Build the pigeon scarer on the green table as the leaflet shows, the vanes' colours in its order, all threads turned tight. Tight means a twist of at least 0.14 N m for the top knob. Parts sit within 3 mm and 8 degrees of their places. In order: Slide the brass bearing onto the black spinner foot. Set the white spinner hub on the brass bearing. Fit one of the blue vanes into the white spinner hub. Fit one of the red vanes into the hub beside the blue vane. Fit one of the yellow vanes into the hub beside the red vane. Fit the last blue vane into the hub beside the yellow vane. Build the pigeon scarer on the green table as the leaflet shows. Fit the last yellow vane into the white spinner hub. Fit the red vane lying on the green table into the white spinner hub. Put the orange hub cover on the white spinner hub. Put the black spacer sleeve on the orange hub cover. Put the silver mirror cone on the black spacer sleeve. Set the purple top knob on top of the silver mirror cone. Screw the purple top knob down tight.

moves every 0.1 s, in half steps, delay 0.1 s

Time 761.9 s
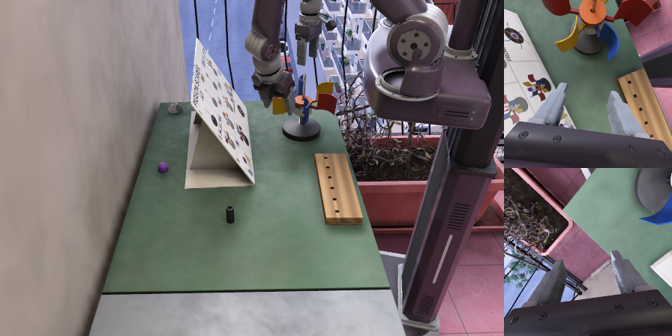C537 R547658609500600500445500417070e565534594 L519653510521591535585501447063e524534481

L444528383498498501500
L444534385
L445542386
L447548388
L448552390
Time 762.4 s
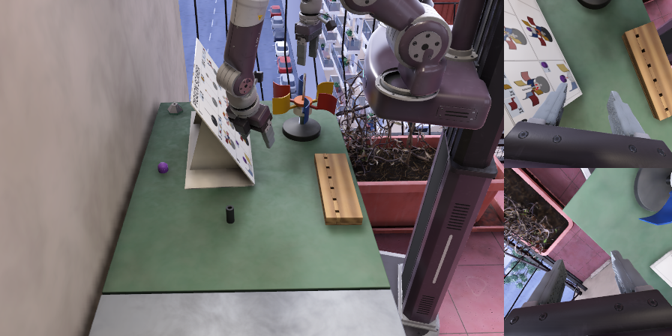C537 R547658609500600500445500417070e565534594 L504661481521591536585501448063e515544459

L448554392
L450552399
L457548408496500501500
L468538428
L478526450
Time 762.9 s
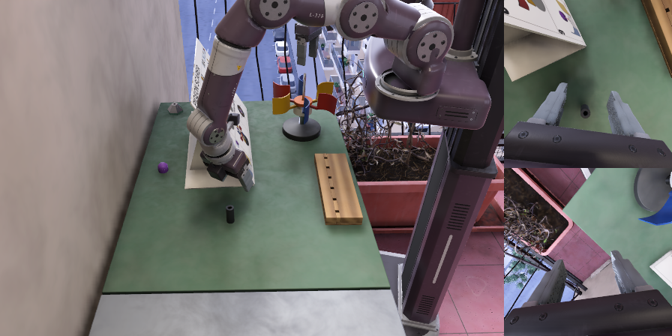C537 R547658609500600500445500417070e565534594 L492674456522591535585500448063e511561443

L489512476
L496504493
hold
hold
hold
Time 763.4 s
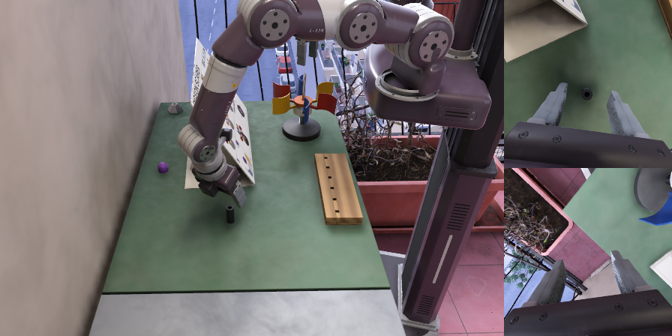C537 R547658609500600500445500417070e565534594 L490676451521591535585500448063e510563441

hold
hold
L502498501
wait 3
L504522501500500500475
L504544501
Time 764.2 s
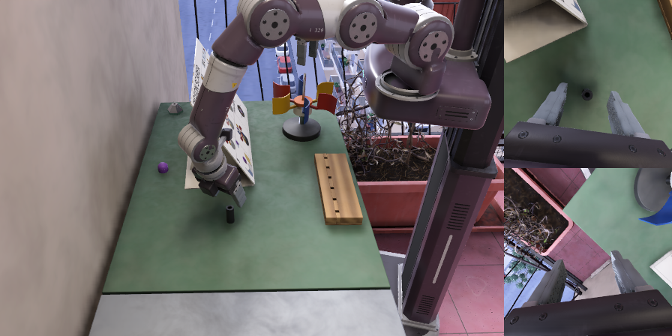C537 R547658609500600500445500417070e565534594 L490678451521591535585500448051e510565441

L504552499
L504544499
L504526499
hold
hold
